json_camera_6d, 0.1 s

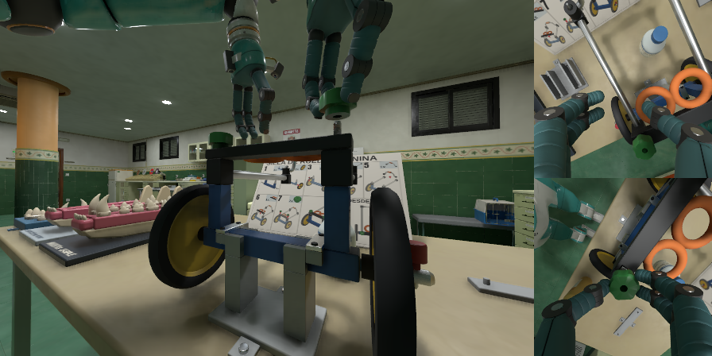R 77 -87 192, 0 100 0, -15 0 99, 27, tips 0 -22 145, 12 22 146, -12 22 146. L -22 -96 346, 13 98 12, 50 4 -86, 46, tips 0 32 146, 12 -31 147, -12 -31 146. Base. Head 21 -1. Camera 1088, 0 -100 1
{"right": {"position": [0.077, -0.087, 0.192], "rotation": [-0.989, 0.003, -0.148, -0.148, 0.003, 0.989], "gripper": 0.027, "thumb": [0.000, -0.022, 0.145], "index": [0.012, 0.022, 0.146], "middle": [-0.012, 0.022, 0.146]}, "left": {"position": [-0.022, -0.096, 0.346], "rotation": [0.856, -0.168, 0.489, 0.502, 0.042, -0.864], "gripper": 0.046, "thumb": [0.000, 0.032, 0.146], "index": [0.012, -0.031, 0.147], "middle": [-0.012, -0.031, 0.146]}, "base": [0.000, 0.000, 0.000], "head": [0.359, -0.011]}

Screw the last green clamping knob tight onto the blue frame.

{"right": {"position": [0.077, -0.085, 0.192], "rotation": [-0.989, 0.011, -0.148, -0.148, 0.004, 0.989], "gripper": 0.012, "thumb": [0.000, -0.006, 0.139], "index": [0.012, 0.010, 0.142], "middle": [-0.012, 0.011, 0.142]}, "left": {"position": [-0.022, -0.096, 0.346], "rotation": [0.856, -0.168, 0.489, 0.502, 0.042, -0.864], "gripper": 0.047, "thumb": [0.000, 0.033, 0.146], "index": [0.012, -0.031, 0.147], "middle": [-0.012, -0.031, 0.146]}, "base": [0.000, 0.000, 0.000], "head": [0.358, -0.011]}
